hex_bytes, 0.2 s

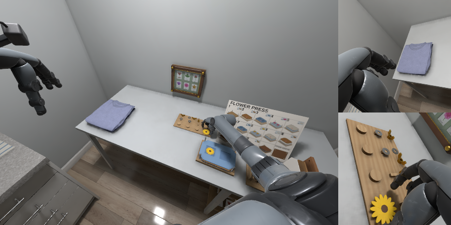R 278 729 592, 0 100 1, -39 -1 92, 42, tips 17 7 124, 27 86 125, 6 44 74, -13 40 67. L -317 195 272, 0 100 0, 37 0 -93, 96, tips 17 13 122, 29 -106 123, 6 -107 125, -18 -107 121. Base. Head -22 43. Camera 773, 0 69 73, 100 0 0

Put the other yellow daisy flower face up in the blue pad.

8057F989F7F47F68008F6800800800800800800800800800800800800800800800800800800000800800800800800800800800800800800800800800800800800
